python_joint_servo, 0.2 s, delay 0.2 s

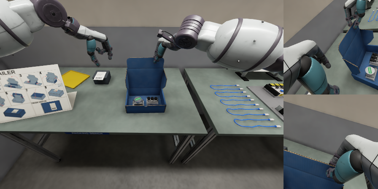R joints 112 49 -82 112 54 -62 77, 784 -81 297, 18 33 -93, 98 -2 18, 0, tips 22 50 152, 25 67 155, 9 55 79. L joints 121 60 -86 108 90 -59 14, 729 198 326, 3 -8 -100, -79 60 -7, 36, tips 22 -19 153, 21 -97 155, 9 -54 93. Torso joints 471. Base. Camera 201 1 585, 72 0 -70, 0 -100 0
right.servo_j([1.961, 0.853, -1.426, 1.957, 0.939, -1.075, 1.342])
right.gripper.move(0.000)
right.move_thumb(0.022, 0.050, 0.152)
right.move_index(0.025, 0.067, 0.155)
right.move_middle(0.009, 0.055, 0.079)
left.servo_j([2.120, 1.041, -1.493, 1.886, 1.575, -1.024, 0.244])
left.gripper.move(0.036)
left.move_thumb(0.022, -0.019, 0.153)
left.move_index(0.021, -0.097, 0.155)
left.move_middle(0.009, -0.054, 0.093)
torso.move(0.471)
base.move(0.000, 0.000, 0.000)

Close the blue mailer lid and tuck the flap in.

right.servo_j([1.878, 0.911, -1.435, 2.104, 0.526, -1.008, 1.517])
right.move_thumb(0.025, 0.079, 0.139)
right.move_index(0.031, 0.038, 0.140)
right.move_middle(0.009, 0.056, 0.079)
left.servo_j([2.143, 0.915, -1.530, 1.805, 1.575, -1.071, 0.544])
left.move_index(0.021, -0.096, 0.155)
